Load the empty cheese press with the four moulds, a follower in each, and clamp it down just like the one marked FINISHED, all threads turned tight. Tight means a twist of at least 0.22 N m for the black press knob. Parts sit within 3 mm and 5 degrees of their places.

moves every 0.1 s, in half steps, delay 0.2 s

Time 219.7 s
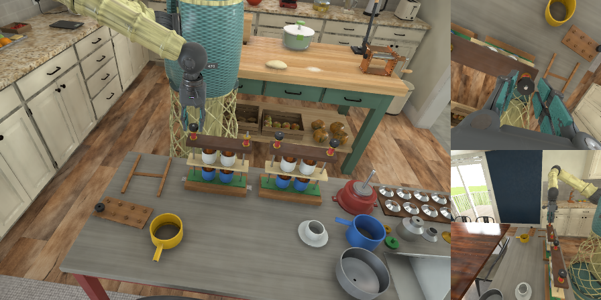C540 R477633437500600500402500481040e367535464

R500500500500470500500
hold
hold
R503500500500500500482
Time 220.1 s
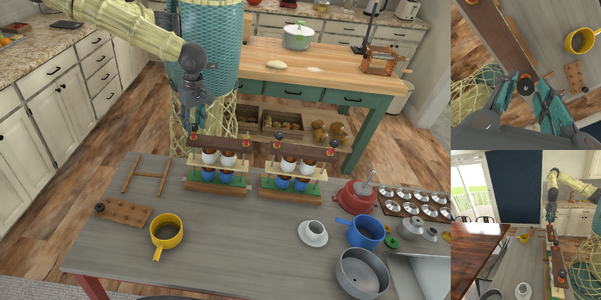C540 R477633437500600500418500442040e366538463

hold
R501498502
hold
R500498500500504500500
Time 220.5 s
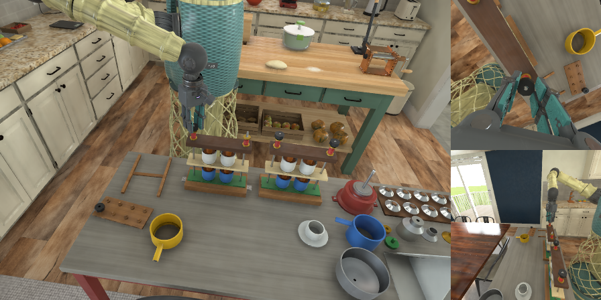C540 R477633437500600500419500442029e366538463

R501498502500536500500e500494503
R501498502500576500504
R501498502500600500500e511470511
R501498502500606500500
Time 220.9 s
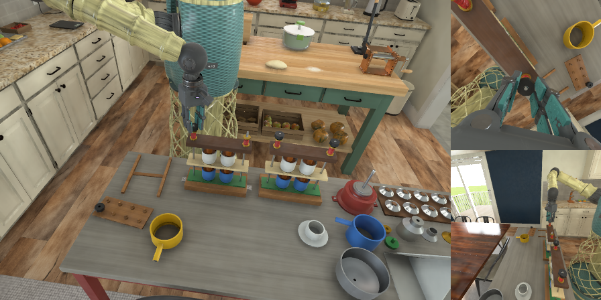C540 R477633437500600500406500466029e367536463

R501498502500606500500
R501498502500608500500e520462515
R501498502500610500500
R501498502500612500500e525458519
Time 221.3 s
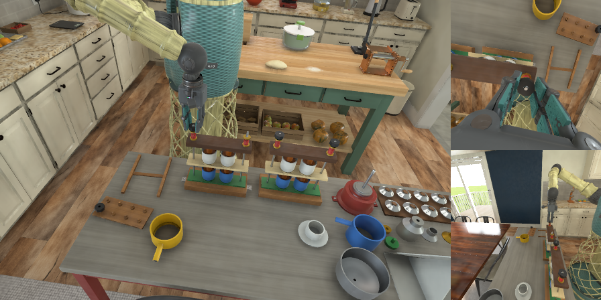C540 R477633437500600500406500534029e370530466

R501498502500612500500
R501500502500610500500
R501500502500610500500e536450523
R501500502501614502500
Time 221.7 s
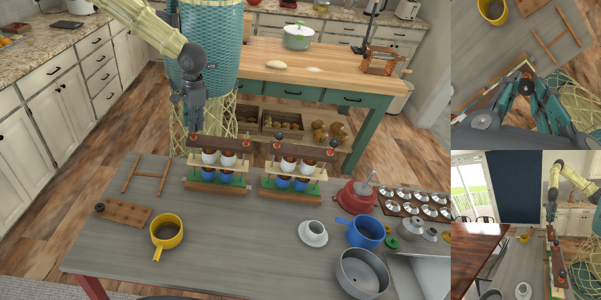C540 R477633437500600500461500592029e375521470

R501500502501616502500e547446527
R501500502501616502500
R501500502503616500500
R501500502501616502500e566442535
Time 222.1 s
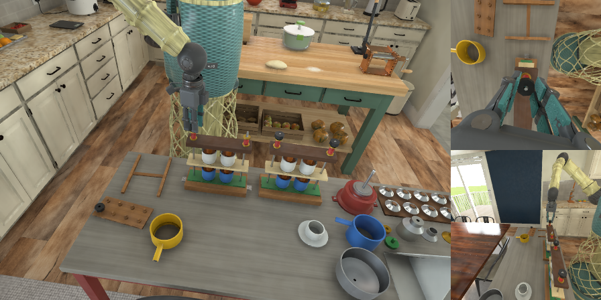C540 R477633437500600500543500590029e384510475

R502500503501616502500
R502500503501616502500
R502500503501616502500e586448542
R502500503501616502500
